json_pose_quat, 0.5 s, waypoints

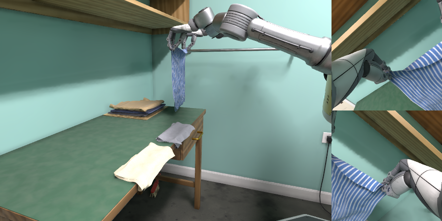R 875 -214 1205, 41 8 -91, 89 16 42, 0, tips 17 40 133, 25 51 135, 5 52 136, -12 52 132. L 844 5 1208, 42 5 -91, -90 -9 -42, 0, tips 18 -45 135, 26 -56 136, 7 -51 135, -11 -51 131. Base. Camera 265 1093 1171, 48 -84 -25, -87 -50 -1
{"right": {"position": [0.875, -0.214, 1.205], "rotation": [0.137, 0.628, 0.748, 0.165], "gripper": 0.000, "thumb": [0.017, 0.040, 0.133], "index": [0.025, 0.051, 0.135], "middle": [0.005, 0.052, 0.136], "ring": [-0.012, 0.052, 0.132]}, "left": {"position": [0.844, 0.005, 1.208], "rotation": [0.161, -0.726, 0.653, -0.143], "gripper": 0.000, "thumb": [0.018, -0.045, 0.135], "index": [0.026, -0.056, 0.136], "middle": [0.007, -0.051, 0.135], "ring": [-0.011, -0.051, 0.131]}, "base": [0.000, 0.000, 0.000]}

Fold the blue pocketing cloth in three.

{"right": {"position": [0.862, -0.201, 1.177], "thumb": [0.022, 0.081, 0.112], "index": [0.018, 0.028, 0.121], "middle": [0.005, 0.038, 0.127]}, "left": {"position": [0.836, 0.018, 1.195], "thumb": [0.024, -0.090, 0.108], "index": [0.018, -0.028, 0.121], "middle": [0.005, -0.038, 0.127], "ring": [-0.011, -0.051, 0.132]}}
